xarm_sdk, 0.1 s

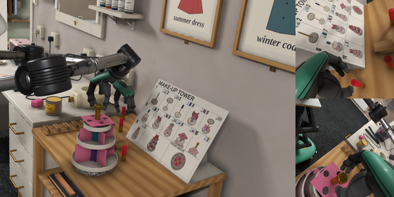R 517 -109 989, 1 0 -100, -48 88 0, 37, tips 15 21 124, 24 73 126, 6 74 125, -10 41 60, -22 40 55. L 714 171 845, 0 0 -100, -67 74 0, 29, tips 15 -25 125, 24 -69 125, 6 -69 125, -10 -40 66, -22 -39 60. Base. Camera 171 -1254 1432, 40 86 -32, 92 -38 11
right.set_servo_cartesian([516.8, -108.7, 988.8, -179.9, 0.4, -151.3])
right.set_gripper_position(332)
right.move_thumb(15.4, 20.9, 124.4)
right.move_index(24.0, 73.2, 125.5)
right.move_middle(6.4, 73.6, 125.4)
right.move_ring(-10.0, 40.9, 60.0)
right.move_little(-22.0, 40.1, 54.5)
left.set_servo_cartesian([714.2, 170.7, 844.8, 180.0, -0.1, -137.7])
left.set_gripper_position(258)
left.move_thumb(14.9, -24.7, 124.5)
left.move_index(23.7, -68.8, 125.2)
left.move_middle(6.2, -68.9, 125.1)
left.move_ring(-10.2, -40.2, 66.3)
left.move_little(-21.6, -39.0, 59.6)
base.move(0.0, 0.0, 0.0)

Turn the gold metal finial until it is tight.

right.set_servo_cartesian([516.3, -108.6, 988.3, -179.6, -0.2, -124.7])
right.set_gripper_position(330)
right.move_thumb(15.5, 20.1, 124.5)
right.move_index(23.9, 73.1, 125.6)
right.move_middle(6.4, 72.2, 125.4)
right.move_ring(-9.9, 41.5, 64.4)
right.move_little(-20.9, 38.9, 58.5)
left.set_servo_cartesian([714.1, 170.9, 844.8, 180.0, -0.2, -137.7])
left.set_gripper_position(262)
left.move_thumb(15.1, -24.5, 124.5)
left.move_middle(6.1, -69.0, 125.0)
left.move_ring(-10.2, -40.2, 66.4)
left.move_little(-21.2, -39.3, 60.1)
base.move(0.2, 0.0, 0.0)
